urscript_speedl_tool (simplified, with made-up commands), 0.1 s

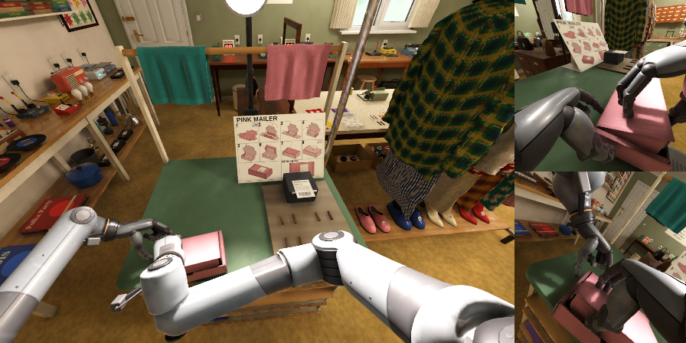R -254 568 228, -13 99 9, -38 -14 91, 51, tips 17 9 123, 26 75 124, 6 79 124, -15 74 121. L -312 597 287, 48 82 -32, -56 1 -83, 40, tips 17 -7 124, 27 -85 125, 6 -44 75, -13 -40 67. Base. Head -6 43. Camera 1454, 0 68 73, 100 0 0

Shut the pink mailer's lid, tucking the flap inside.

right: speedl(in_tool([-0.003, 0.001, 0.004, 0.04, -0.01, -0.01]), a=5)
right: rq_move(157)
right: set_thumb([-0.002, 0.020, 0.007])
right: set_index([0.001, -0.011, -0.003])
right: set_middle([0.000, 0.000, 0.000])
right: set_ring([0.000, 0.000, 0.000])
left: speedl(in_tool([0.000, 0.000, 0.000, 0.00, 0.00, 0.00]), a=5)
left: rq_move(150)
left: set_thumb([0.000, 0.000, 0.000])
left: set_index([0.000, 0.000, 0.000])
left: set_middle([0.000, 0.000, 0.000])
left: set_ring([0.000, 0.000, 0.000])
set_base([0.000, 0.000, 0.00])
set_head([0.00, 0.00])
